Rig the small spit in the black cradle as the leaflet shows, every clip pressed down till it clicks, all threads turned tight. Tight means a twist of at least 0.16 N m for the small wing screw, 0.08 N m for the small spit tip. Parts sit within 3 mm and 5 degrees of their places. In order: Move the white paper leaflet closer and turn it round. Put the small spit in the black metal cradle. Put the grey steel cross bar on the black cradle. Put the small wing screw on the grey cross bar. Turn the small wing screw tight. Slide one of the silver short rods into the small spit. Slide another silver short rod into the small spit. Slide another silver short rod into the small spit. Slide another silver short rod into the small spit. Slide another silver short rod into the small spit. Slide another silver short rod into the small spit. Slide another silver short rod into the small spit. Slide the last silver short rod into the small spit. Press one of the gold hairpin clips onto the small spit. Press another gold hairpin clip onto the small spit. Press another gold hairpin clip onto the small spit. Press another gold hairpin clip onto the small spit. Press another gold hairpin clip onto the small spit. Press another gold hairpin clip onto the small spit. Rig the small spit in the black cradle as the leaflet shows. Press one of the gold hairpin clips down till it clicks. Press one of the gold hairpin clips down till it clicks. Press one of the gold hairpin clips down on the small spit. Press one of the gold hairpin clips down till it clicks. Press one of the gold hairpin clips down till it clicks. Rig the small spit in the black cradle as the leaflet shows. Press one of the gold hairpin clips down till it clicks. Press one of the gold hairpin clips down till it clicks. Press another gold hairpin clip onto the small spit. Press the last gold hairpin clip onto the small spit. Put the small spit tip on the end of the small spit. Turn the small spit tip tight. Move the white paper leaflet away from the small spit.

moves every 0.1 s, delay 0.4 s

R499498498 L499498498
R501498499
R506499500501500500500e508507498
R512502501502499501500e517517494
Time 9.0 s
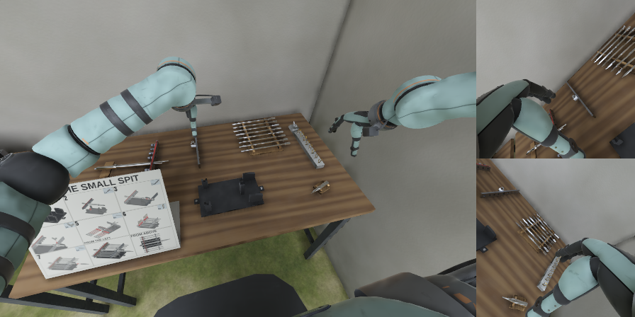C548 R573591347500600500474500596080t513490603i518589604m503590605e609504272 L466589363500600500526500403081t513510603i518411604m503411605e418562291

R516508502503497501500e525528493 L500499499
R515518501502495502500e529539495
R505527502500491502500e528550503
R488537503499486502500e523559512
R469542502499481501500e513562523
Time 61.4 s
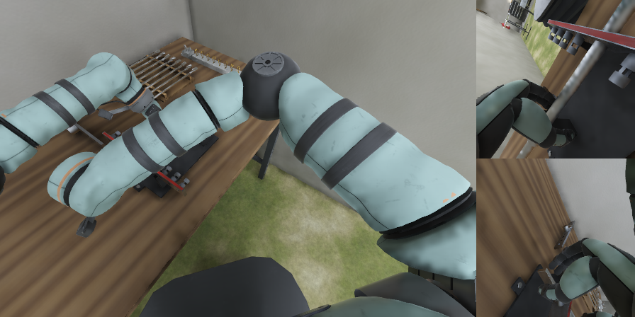C557 R435604300512595530415494553026t513520605i517559605m504559605e514542305 L458610337508597525415494552037t512485604i518436605m504436605e406563275

R523468469e506466496 L485477514502483499500i500505500m500504500
R522471471 L480479520502477498500t500497500m500501500
R518478478 L478481522502476497500t501486497i500509498m500504499
R512485486 L480484521502478498500t500499500i500502500m500501500
R507491492 L485488516502483499500t501490498i499507498m500504499
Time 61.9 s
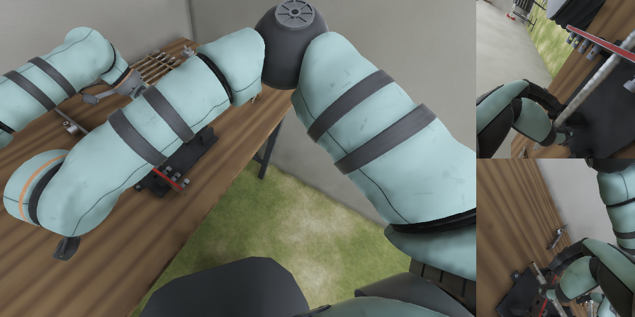C557 R443588289511595531415493552026t513520605i517559605m504559605e517529305 L454598341506596526410494542030t513482604i517440605m504439605e403556275

L491492509502489499500t500506502i500496501m500500501
L496495504501494500500t500505501
hold
hold
Li500499500
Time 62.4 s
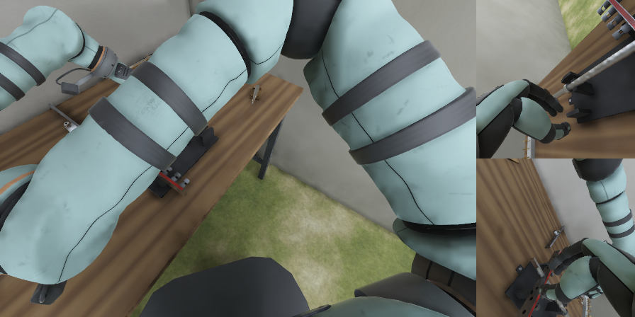C557 R450579281512595530415494553026t513520605i517559605m504559605e519517302 L443590352499595530400498505017t513474603i517447604m504442604e400551273

hold
hold
hold
R500499499
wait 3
B501498503
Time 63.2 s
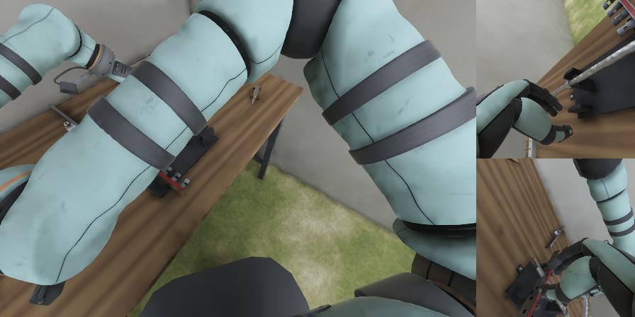C557 R450579281512595530415494553026t513520605i517559605m504559605e519517302 L442589352498595531400497501026t513480604i518442605m504441605e399551273

B505492513
B511484526
L503499501500500500500 B516477538
B521471549
L502499501 B525465559
B528462565
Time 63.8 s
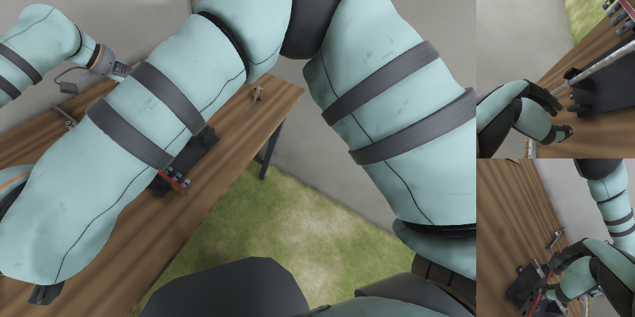C557 R450579281512594531415494553026t513520605i517559605m504559605e519517303 L443589353498595531400498501026t513480604i518442605m504441605e400551274

B530459570
B532457573
B532457574
B531459571
B529461567
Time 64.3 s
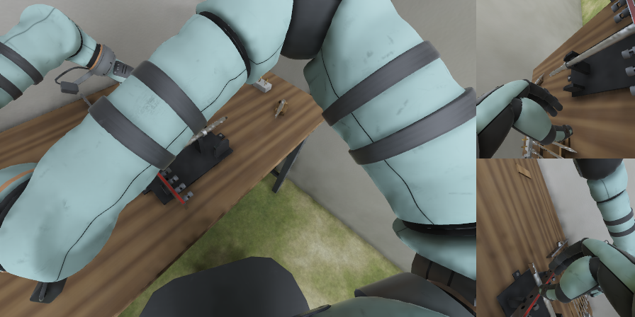C557 R450579281512595530415494553026t513520605i517559605m504559605e519517303 L442589353498595531400498501026t513480604i518442605m504441605e399551273

B526465560
B522470551
B517476541
B512482530
B507490517
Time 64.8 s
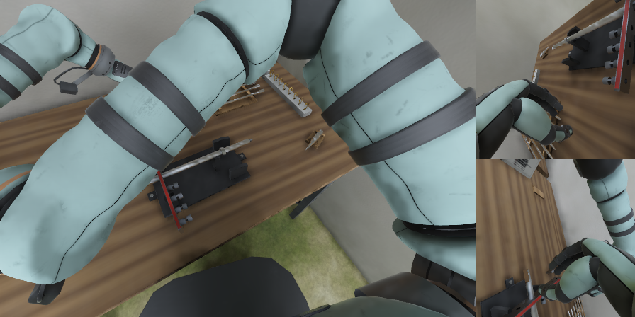C557 R450579281512595530415494553026t513520605i517559605m504559605e518517302 L442589352498595531400498501026t513480604i518442605m504441605e398551272

hold
hold
hold
hold
hold
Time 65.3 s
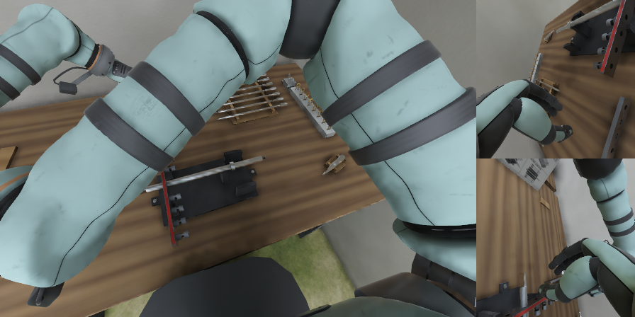C557 R450579280512595530415494553026t513520605i517559605m504559605e518516301 L442589352498595531400497501026t513480604i518442605m504441605e398551272

hold
R501504500e500495497 L501504499e503517503
R500512499e497491493 L501513499e504537505
R500516499e496494492 L500518499499500500500e503544507
R501515500e497495491 L500515500e501539506
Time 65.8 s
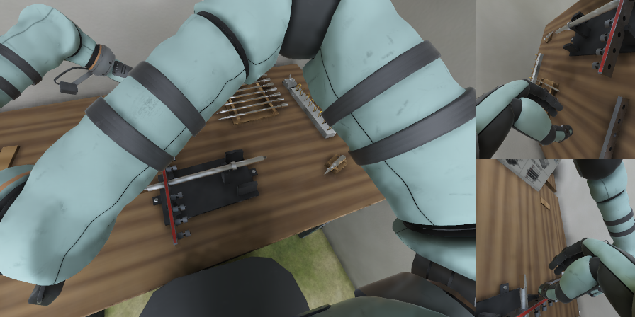C557 R450579281512595530415494553026t513520605i517559605m504559605e519517302 L442589353498595531400498501026t513480604i518442605m504441605e399551273

R502508499e498491489 L502507500501500500500e501527504
R502499498e500488490 L502498498e502512502
Re500492495 L502494496e503502501
R502498497
hold
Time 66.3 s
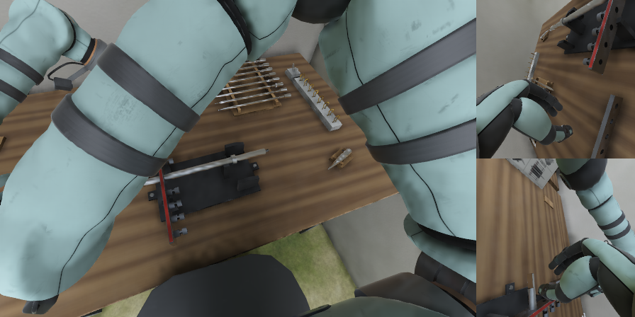C559 R451578277512595530415494553026t513520605i517559605m504559605e518505294 L444589348499596530400498502026t513480604i518442605m504441605e401559271

hold
R504499505499500501500 L499503503500497500500
R509498509498501501500 L496507506501494500500
R517498516497502502500 L493514510502490500500
R523498524495503504500 L490521515502485500500
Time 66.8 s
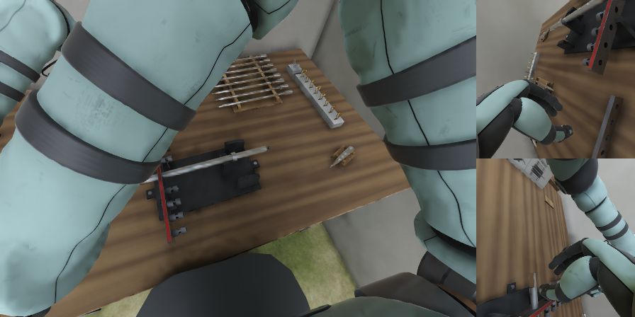C559 R451577276512594531415494553026t513520605i517559605m504559605e517500290 L444587348498595531400498502026t513480604i518442605m504441605e401561270

R529498532493504505500 L488524518502483499500
R533498537492504505500 L489523517502484499500
R534498538492504505500 L492517512502488500500
R534498537493505505500 L495510506501492500500
R534498537493505505500 L498503502501496500500
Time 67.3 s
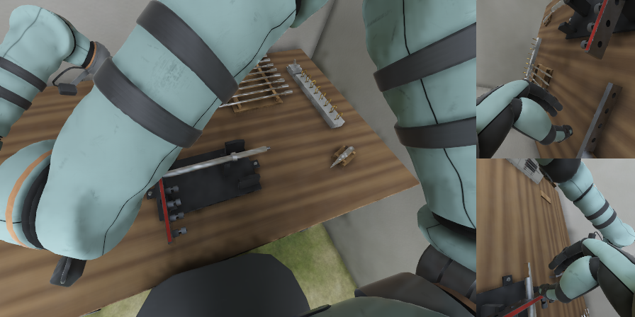C559 R457577283509596525417493555026t513520605i517559605m504559605e528501297 L440594353494595532401498486026t513480604i518442605m504441605e401565269

R533498537492504505500
R533498538492504505500
R533498538493505505500
R533498538493505505500
R533498538492505505500
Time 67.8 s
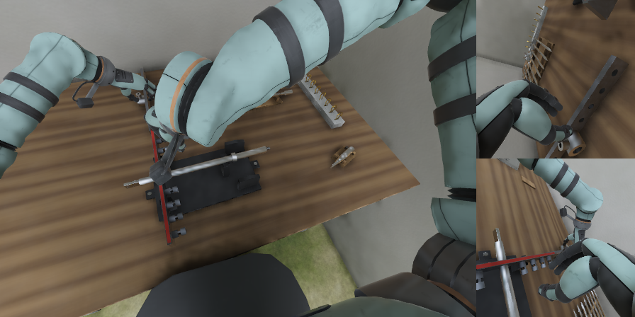C559 R475577304500600510423494563026t513520605i517559605m504559605e560509309 L435603358489594532406500467026t513480604i518442605m504441605e402569268

R533498537492504506500 L501498498
R532497536493504506500
R529498533494504504500
R525499528495503503500
R517498519496502503500
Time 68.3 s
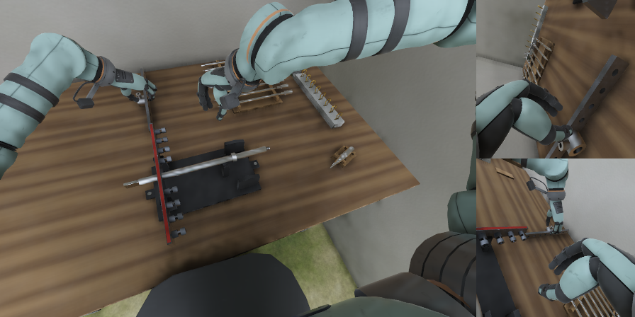C559 R493576325490599494429497570026t513520605i517559605m504559605e587517306 L435603358489594532406500467026t513480604i518442605m504441605e402569268

R509498510498502502500
R504498504
hold
hold
hold
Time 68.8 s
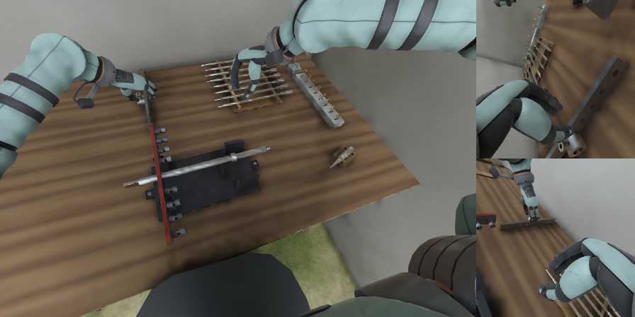C559 R507576342481597483433500574026t513520605i517559605m504559605e598522301 L435602358489594532406500467026t513480604i518442605m504441605e402569268

hold
hold
R498499498 L499498499
hold
L499499499
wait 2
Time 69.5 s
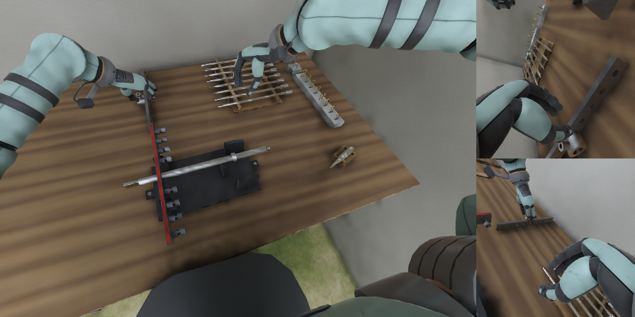C559 R508576343480597483434500575026t513520605i517559605m504559605e598523301 L435602358489594532406500467026t513480604i518442605m504441605e402569268

L500500499
L500503499
L500507500
L500510501
L499511502
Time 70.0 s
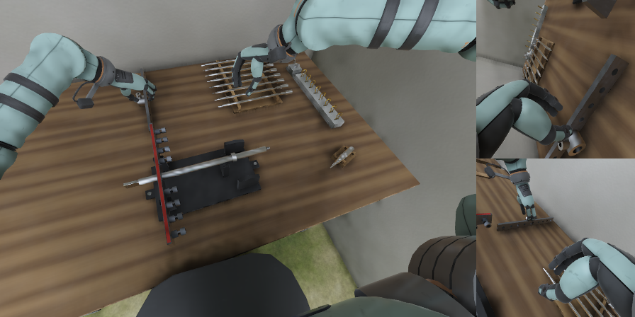C559 R508576343480597483434500575026t513520605i517559605m504559605e598523301 L435603358489594532406500467026t513480604i518442605m504441605e402569268

L499510502
L499507501
L499503501
L500500500
hold
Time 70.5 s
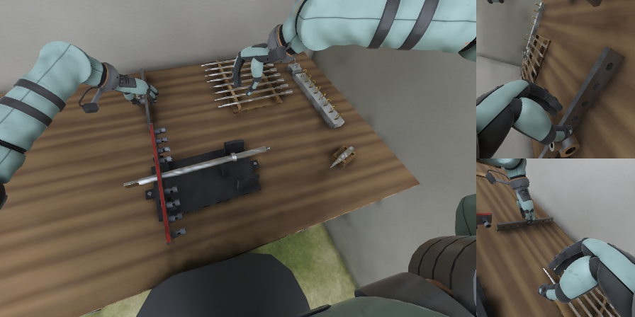C559 R508576343480597483434500575026t513520605i517559605m504559605e598523301 L435608360489594532406500467026t513480604i518442605m504441605e404571269

Lt500498500i500503500m500503500
Lt500496500i500505500m500505500
Lt500496500m500505500
Lt500496500i500505500m500505500
Lt500496500i500505500m500505500
Li500505500m500505500
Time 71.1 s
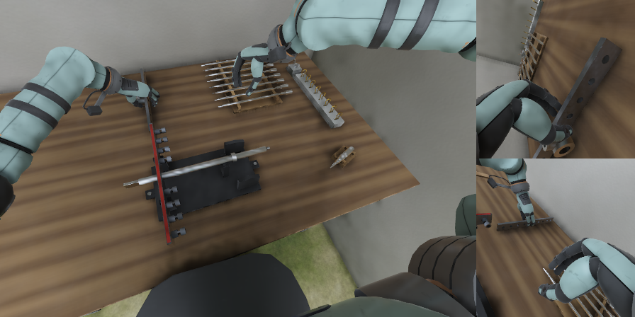C559 R508576343480597483434500575026t513520605i517559605m504559605e598523301 L435610361489594532406500467025t513480604i518442605m504442605e405572269

Lt500496500i500505500m500506500
Lt500496500i500505500m500506500
Lt500496500i500505500m500501500
Lt500496500i500501500
Lt500494498i500505498m500504498
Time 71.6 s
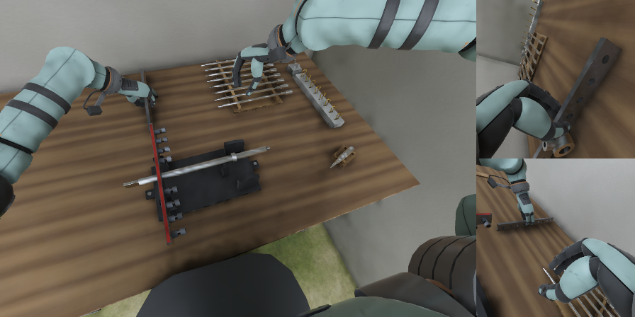C559 R508576343480597483434500575026t513520605i517559605m504559605e598523301 L435610361489594532406500467012t513474604i518450605m504450606e405572269

Lt502480492i499514494m500509496
Lt504469483i498522488m500513493
Lt505467481i498523487m501513493
Lt505467481i497523487m501514493
hold
